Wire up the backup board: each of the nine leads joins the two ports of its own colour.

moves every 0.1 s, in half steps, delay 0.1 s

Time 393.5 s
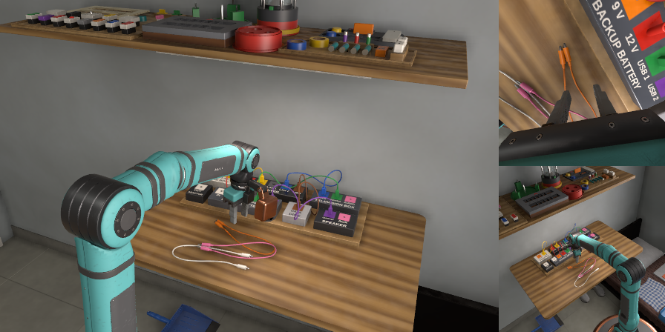C528 R496710534494600505565500576042

R486544502
R476520505
R466508507
R460500505
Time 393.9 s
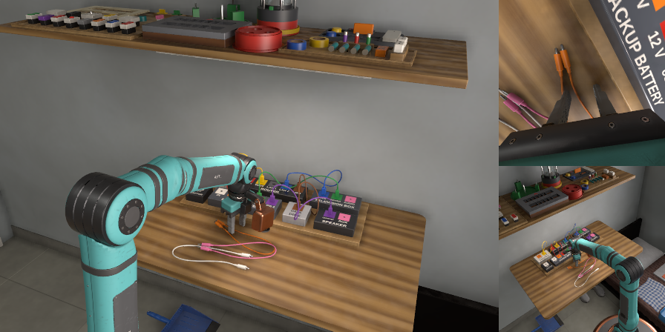C528 R493718535495600505566500575042

R458496501
R466484497500500500483
R478464499
R488452506
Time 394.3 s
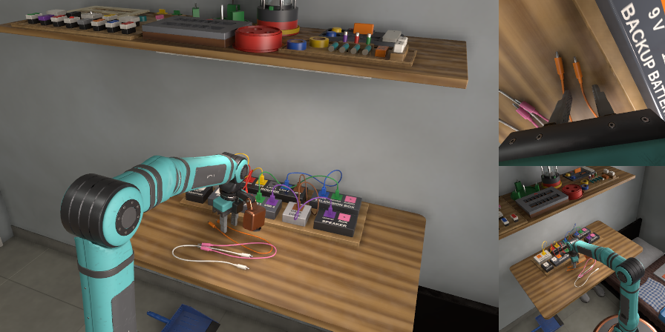C528 R487716535495600505566500576025

R487448518
R485460523
hold
hold
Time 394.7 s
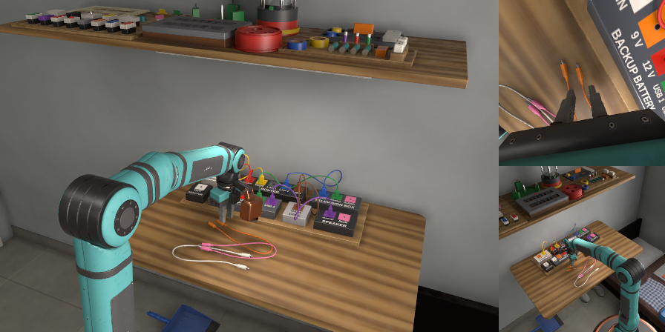C528 R485710538495600505566500575025

hold
hold
R494512506506502508500
R490528514513502516500
R489544518515502516500
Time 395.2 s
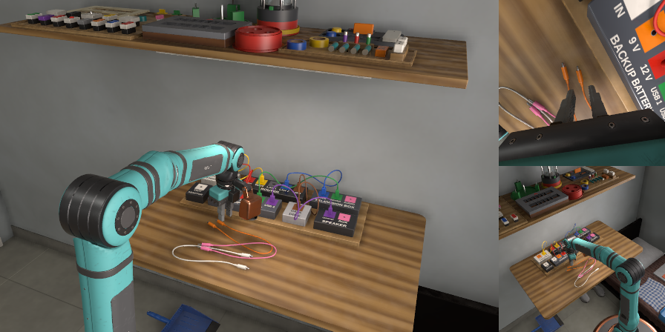C528 R484711540492599507566500575025

R490546514
R492534506
hold
R498506498
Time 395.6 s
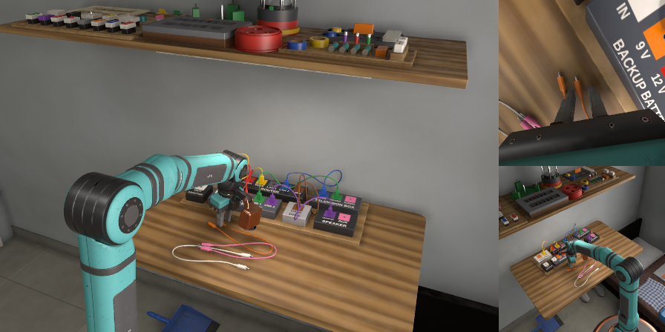C528 R483717542487599511566500575025

hold
R500498500500500500475
hold
hold
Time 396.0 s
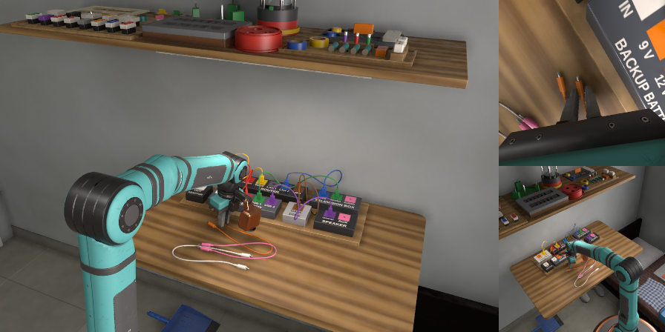C528 R483718542487599511566500575009

hold
R500494498
R500480498
R500464498
R498454498
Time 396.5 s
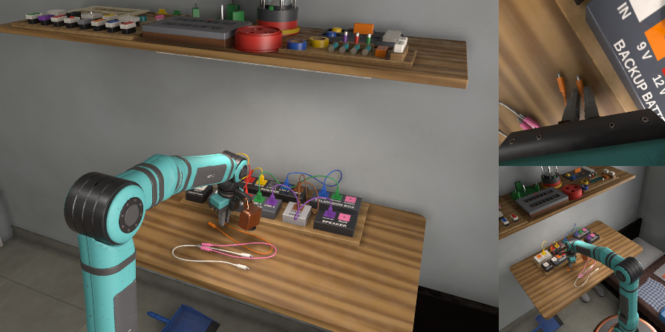C528 R483717542487599511566500575009

R498454496
R498468498
R500480498
hold
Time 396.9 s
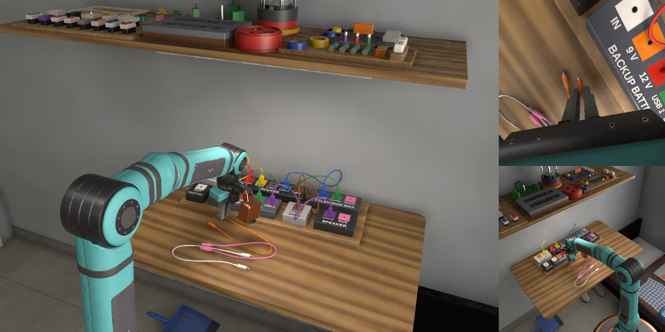C528 R482710542487599511566500575009

hold
hold
R492478500496508496508
R480456507492520490500
R457436516479540483500
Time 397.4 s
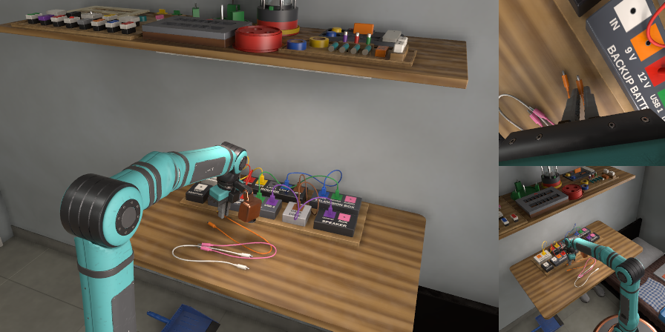C528 R482709542488599511567500574009

R435432524469560477500
R415448533461578475500
R407468539455586478500
R409494543453582482500
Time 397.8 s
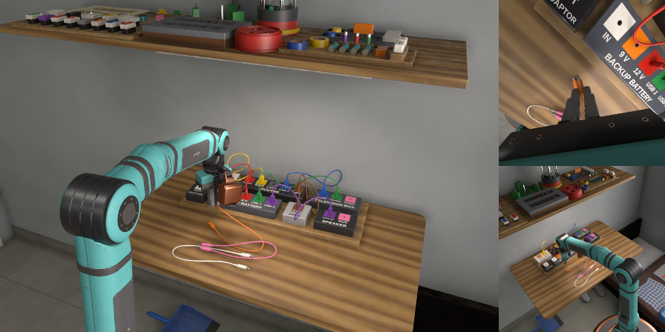C528 R472699546502600495589500546009

R420516549454572488500
R442540554460550491500
R466554555468528497500
R486548547478512499508
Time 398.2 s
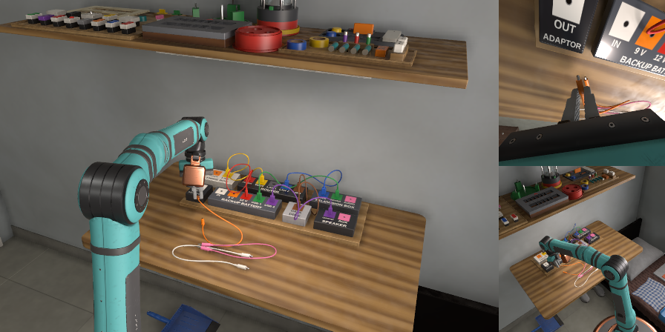C528 R460700553504596472599499511009

R495530534488504500500
R499506524
R499492518
R499484518
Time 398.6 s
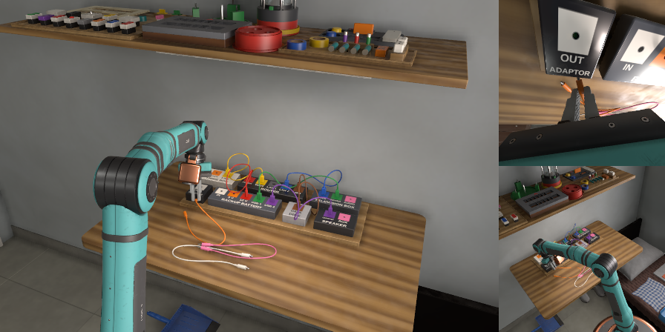C528 R458707560503593462600500506010

R499480518
R499480522
R501480522
R500482510500500500508
